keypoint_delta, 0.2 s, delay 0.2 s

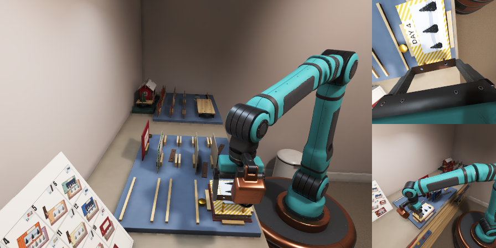R 160 434 530, 0 100 0, 100 0 0, 104. Base. Camera 532, 2 38 92, 100 -5 0

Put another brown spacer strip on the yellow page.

R500508495506499499496499501 B500500500
